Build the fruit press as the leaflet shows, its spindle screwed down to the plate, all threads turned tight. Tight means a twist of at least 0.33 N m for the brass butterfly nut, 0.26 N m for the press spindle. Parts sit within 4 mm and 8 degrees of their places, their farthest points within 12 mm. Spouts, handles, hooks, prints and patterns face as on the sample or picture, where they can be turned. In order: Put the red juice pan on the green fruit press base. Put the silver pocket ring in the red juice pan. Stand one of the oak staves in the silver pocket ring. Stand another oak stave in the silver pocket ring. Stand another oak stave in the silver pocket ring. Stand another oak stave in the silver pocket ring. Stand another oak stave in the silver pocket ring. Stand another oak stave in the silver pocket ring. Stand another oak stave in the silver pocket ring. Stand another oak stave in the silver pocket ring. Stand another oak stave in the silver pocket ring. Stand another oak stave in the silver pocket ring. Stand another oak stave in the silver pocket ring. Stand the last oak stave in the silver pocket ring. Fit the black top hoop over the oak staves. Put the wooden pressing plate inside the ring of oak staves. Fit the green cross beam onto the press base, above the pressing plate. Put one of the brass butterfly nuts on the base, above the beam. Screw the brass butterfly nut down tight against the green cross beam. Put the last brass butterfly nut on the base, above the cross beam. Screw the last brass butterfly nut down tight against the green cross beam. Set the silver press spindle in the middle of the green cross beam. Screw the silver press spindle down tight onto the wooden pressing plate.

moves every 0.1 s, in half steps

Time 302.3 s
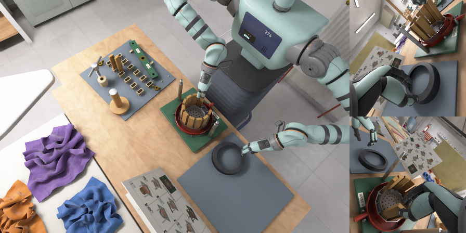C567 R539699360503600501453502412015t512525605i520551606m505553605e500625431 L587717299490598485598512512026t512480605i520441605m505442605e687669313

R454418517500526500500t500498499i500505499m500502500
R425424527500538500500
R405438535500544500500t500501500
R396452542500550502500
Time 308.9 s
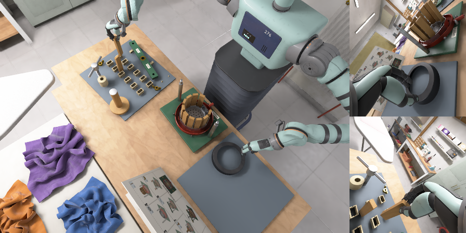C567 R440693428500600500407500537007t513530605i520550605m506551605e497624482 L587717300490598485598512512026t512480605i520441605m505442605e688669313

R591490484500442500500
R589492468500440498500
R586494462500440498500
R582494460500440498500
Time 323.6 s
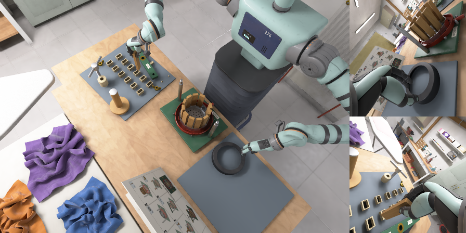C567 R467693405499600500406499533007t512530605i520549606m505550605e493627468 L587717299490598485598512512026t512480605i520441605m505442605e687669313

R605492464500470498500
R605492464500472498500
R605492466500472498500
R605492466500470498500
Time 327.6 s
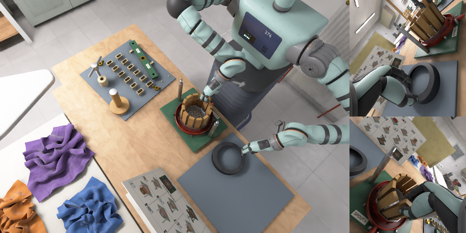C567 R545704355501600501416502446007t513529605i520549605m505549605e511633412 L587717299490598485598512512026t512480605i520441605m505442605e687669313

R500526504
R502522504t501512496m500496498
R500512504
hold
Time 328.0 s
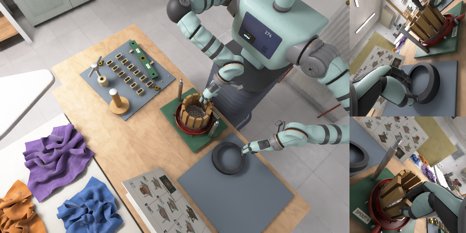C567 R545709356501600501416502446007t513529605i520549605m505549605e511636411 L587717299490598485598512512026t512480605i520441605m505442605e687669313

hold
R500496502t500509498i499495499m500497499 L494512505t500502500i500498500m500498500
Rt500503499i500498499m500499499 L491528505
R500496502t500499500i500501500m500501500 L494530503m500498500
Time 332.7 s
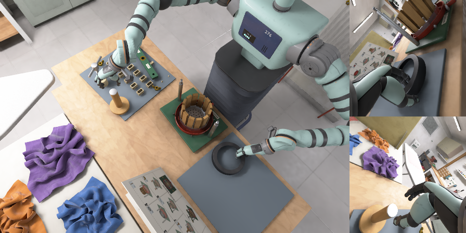C567 R442688363500600500401500488050t513508605i520570606m505571605e494643436 L586734300490598485599512512030t512482605i520439605m505439605e686682316

L500496502t500491500i498505500m498506500
Lt502475496i498514499m498516496
Lt504471493i498520493m499519491
Lt503477493i498520492m500519490
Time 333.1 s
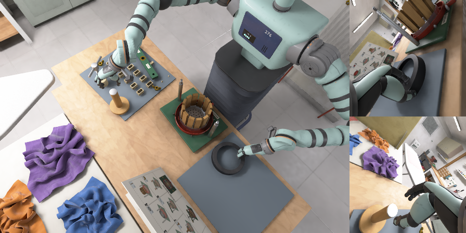C567 R442688363500600500401500488050t513508605i520570606m505571605e494643436 L586734300490598485599512512007t513468604i518449605m503450603e686682316

Lt505470485i498520491m501518488
L500494504498500502500t506466481i498519490m502517488
L500494504i498518489
Lt504467480i496517489
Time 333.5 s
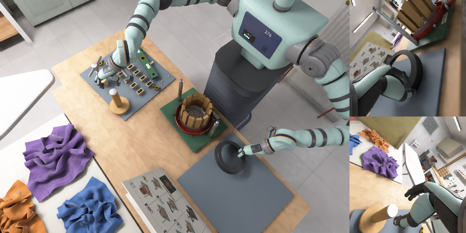C567 R442688363500600500401500488050t513508605i520570606m505571605e494643436 L586734300490598484599512511000t515467604i519457600m504457599e686682316

Lt503466480
hold
hold
hold
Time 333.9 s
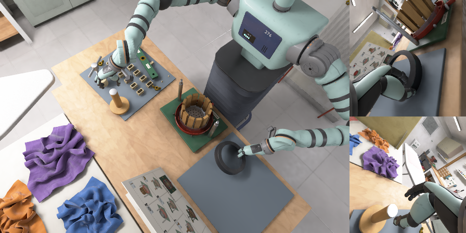C567 R442688363500600500401500488050t513508605i520570606m505571605e494643436 L586734300490598484599512511000t514467604i518458600m504458598e686682316

hold
L500492504
hold
hold
hold
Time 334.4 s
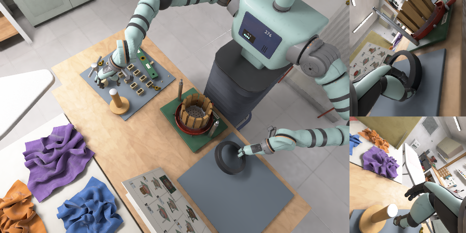C567 R442688363500600500401500488050t513508605i520570606m505571605e494643436 L586734300490598484599512511000t514467604i518458600m504458598e686682316

Le499524510
Le499552524
Le496568535
Le489572542
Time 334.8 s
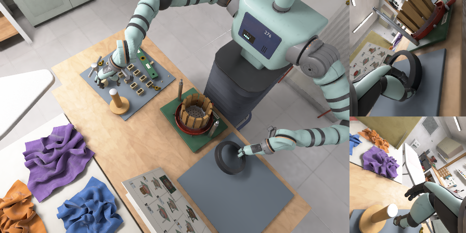C567 R442688363500600500401500488050t513508605i520570606m505571605e494643436 L586734300490598485599512511000t514467604i518458600m504458598e686691321

Le483572544
L500488504e485546528
L500478504e494508501
L500466502e500482484
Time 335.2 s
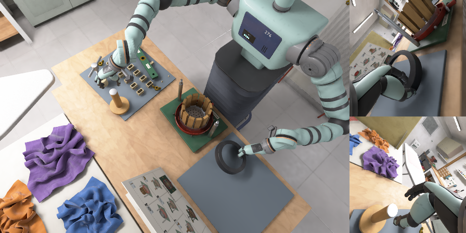C567 R442688363500600500401500488050t513508605i520570606m505571605e494643436 L586732300490598485599512511000t514467604i518458600m504458598e684700326

L500454502
L500434504
L502416504500502500500
L502400504500504500500
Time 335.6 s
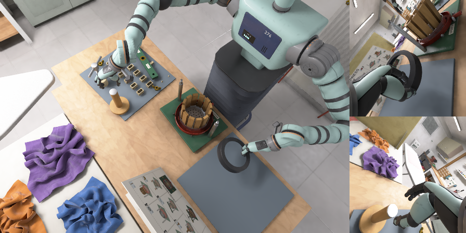C567 R442688363500600500401500488050t513508605i520570606m505571605e494643436 L587719300490598485599511511000t514467604i518458600m504458598e685691320

L502392504500504500500e498432462
L503388506500504500500
L503386508500506500500
L498386514500506500500
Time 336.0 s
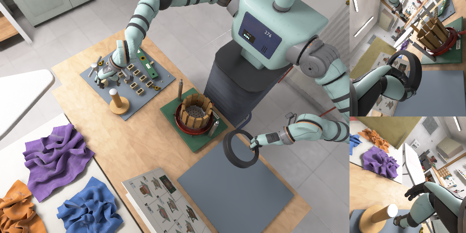C567 R442688363500600500401500488050t513508605i520570606m505571605e494643436 L587696300491598485599510507000t514467604i518458600m504458598e685673312

L491390523500506500500
L472404539500508500500e467418472
L455424560500510500500
L444448573500510500500e436436467
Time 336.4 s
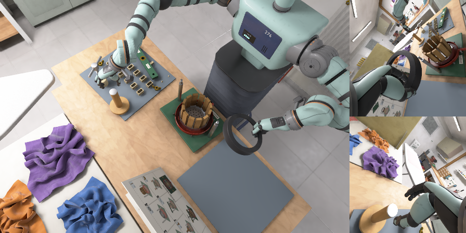C567 R442688363500600500401500488050t513508605i520570606m505571605e494643436 L581676309492599485600509501000t514467604i518458600m504458598e678653306

L437468580500510498500e410486456
L431482582502512498500e382516453
L429488587502512500500e373524460
L429492587500512500500e364524473
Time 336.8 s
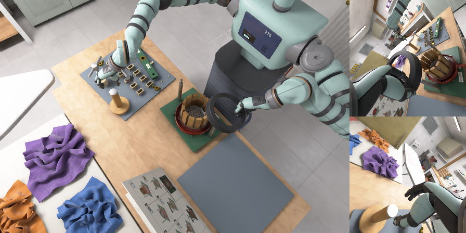C567 R442689363500600500401500488050t513508605i520570606m505571605e494643436 L569673324494599486600506494000t514467604i518458600m504458598e655653297

L429498587500512500500e364522488
L435512580500512500500e379524500
L444530569500510500500
L459550545500508500500
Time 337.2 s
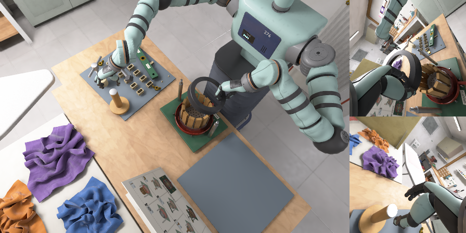C567 R441689363500600500401500488050t513508605i520570606m505571605e494643436 L552676343495599486599503485000t514467604i518458600m504458598e628657296

L478568519500506502500
L492568503500504502500
L502554498
L504534500502502502500
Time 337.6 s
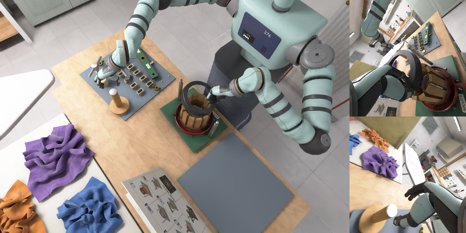C567 R442688363500600500401500488050t513508605i520570606m505571605e494643436 L549689345495599486598502482000t514467604i518458600m504457598e626668298

hold
L502498502500500502500
hold
hold
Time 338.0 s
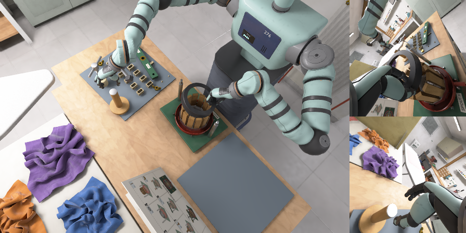C567 R442688363500600500401500488050t513508605i520570606m505571605e494643436 L549693345495599487598502481000t514467604i518458600m504457598e627670298

hold
hold
L500494502500500504500
Le498512504
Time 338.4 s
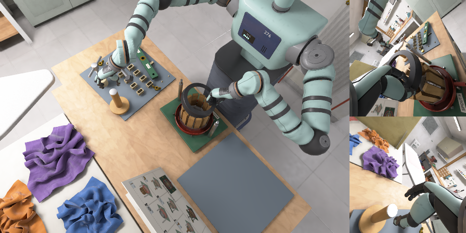C567 R442688363500600500401500488050t513508605i520570606m505571605e494643436 L549693345494599487598503481000t514467604i518458600m504458598e627670298

L502494504498500496500
L500496504497500488500
L498496502498500482500
L498496504498498480500
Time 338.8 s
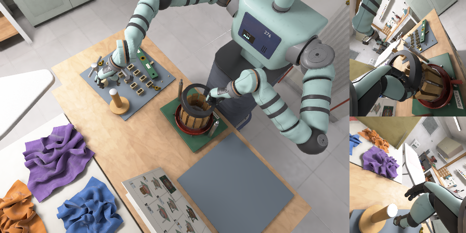C567 R442688363500600500401500488050t513508605i520570606m505571605e494643436 L549693345503599485598494481000t514467604i518458600m504457598e623667298

L498496504496498482500
L498496504496500482500
L500496504498500482500
L500496502498498482500
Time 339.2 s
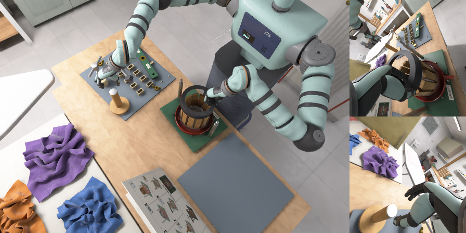C567 R442688363500600500401500488050t513508605i520570606m505571605e494643436 L549694345518597483596479482000t514467604i518458600m504457598e616661299

L498498502496498480500
L498498504496500480500
L500502504499500488500
L500512502500500496500
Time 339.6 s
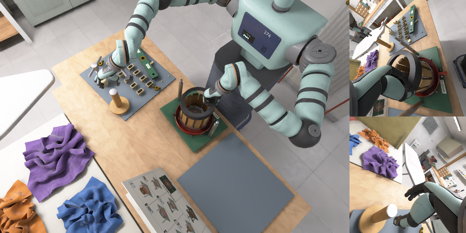C567 R441689363500600500401500488050t513508605i520570606m505571605e494643436 L549694345532593481592465484000t514467604i518458600m504457598e611657301

L502518502
L502520502
L502520502
L502520502
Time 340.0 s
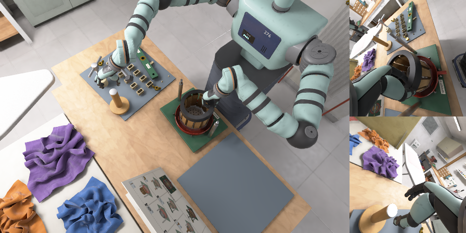C567 R442688363500600500401500488050t513508605i520570606m505571605e494643436 L549700345533592481592464484000t514467604i518458600m504457598e611660301

L502512502e500524504
hold
L500496502
hold
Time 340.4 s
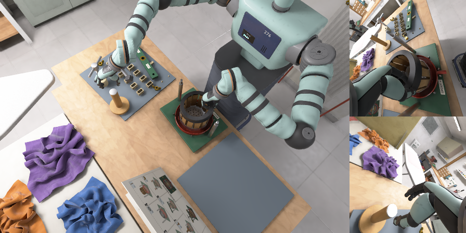C567 R442688363500600500401500488050t513508605i520570606m505571605e494643436 L549702345533592481592464484000t514467604i518458600m504457598e611663302

hold
hold
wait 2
L504498500
hold
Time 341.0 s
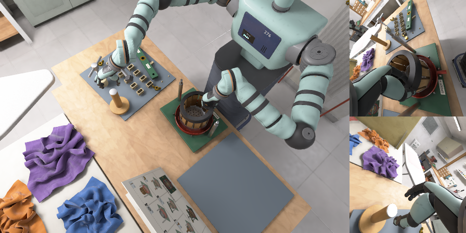C567 R442689363500600500401500488050t513508605i520570606m505571605e494643436 L549702345533592481592464484000t514467604i518458600m504457598e611663301

hold
L502494502500500504500t504468482i498515491
L504496502506498515500t502483493i499507496m500505496
L506496501509498527500t500501500i500501500m500501500
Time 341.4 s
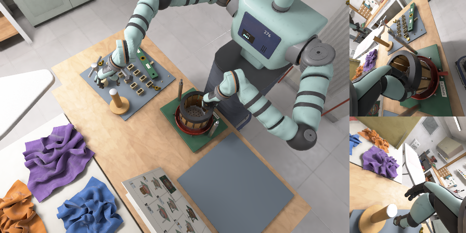C567 R441689363500600500401500488050t513508605i520570606m505571605e494643436 L549703345529594482594469484000t514467604i518457600m504457598e613665301

L508494499510500533500i500499500m500499500
L508494499510500535500t500501500m500498500
L506496501510498531500t501500500i500499500m500498500
L504498502509500525500t501501499m500498499
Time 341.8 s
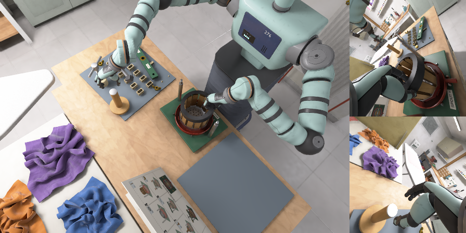C567 R442688363500600500401500488050t513508605i520570606m505571605e494643436 L549703345503600491598495483005t513471605i519453602m503454600e625674299

L504498502506500519500i500500499
L502496502505500511500i500502499
L502496502503500506500i500502498
Lt502499500
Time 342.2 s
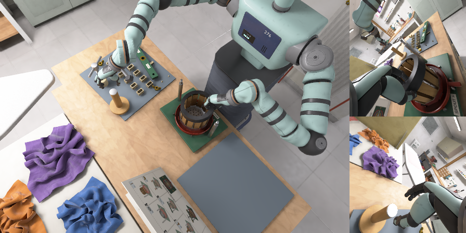C567 R442688363500600500401500488050t513508605i520570606m505571605e494643436 L549703345496600494599503483007t513472604i519452601m503453599e631678300

Li499503499
Lt500501500i501491504m502492506
Lt499497500m502491506
Lt499492498i501496502m502496504
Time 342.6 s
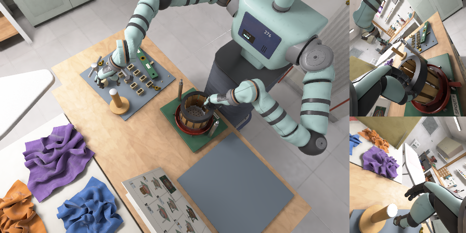C567 R442688363500600500401500488050t513508605i520570606m505571605e494643436 L549702345495600494599503483014t513472604i520445604m505445604e631678300

Lt499503501i501500502m501499502
L500498502t500508501i500498501m500498501
L498498502t500510501
L498500502t500506500
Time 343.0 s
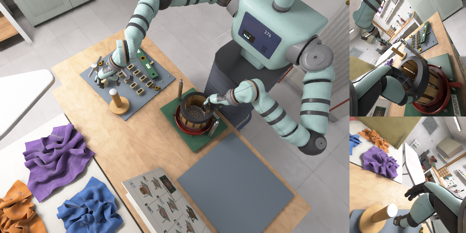C567 R442688363500600500401500488050t513508605i520570606m505571605e494643436 L549703345495600494598503483021t513477605i520443606m505444605e630679300

L500500502
L502502502m500499500
L502502502
L500502502
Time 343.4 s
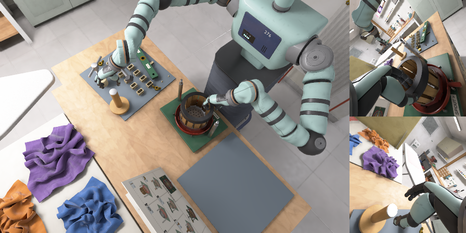C567 R442688363500600500401500488050t513508605i520570606m505571605e494643436 L549704345495600494598503483023t513478604i520443606m505443606e631679300

L500502502
L502502502
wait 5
Lt500498500i500502500m500502500
Lt501489498i499506499m500506498
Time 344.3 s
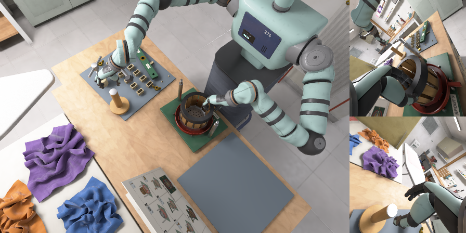C567 R442688363500600500401500488050t513508605i520570606m505571605e494643436 L549704345495600494598503483023t513478604i520443606m505443606e631680300

Lt500498500i500502500m500502500
Lt501489497i500506498m500506498
Lt499503501i501500500m500499501
L500496502
